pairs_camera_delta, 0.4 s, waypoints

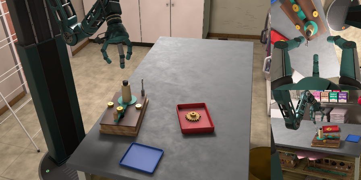R -65 -122 1189, 9 85 51, -26 -48 84, 73, tips 0 -45 152, 39 23 152, -39 22 152. Base. Camera 747, -7 -85 -52

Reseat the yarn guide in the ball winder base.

position x=-37 y=-3 z=-6 rotation rx=+0.4 ry=-0.5 rz=+0.9 grip=+1 thumb thumb_x=+0 thumb_y=+0 thumb_z=+0 index index_x=+0 index_y=+0 index_z=+0 middle middle_x=+0 middle_y=+0 middle_z=+0 | base forward=+0 left=+0 turn_left=+0.0
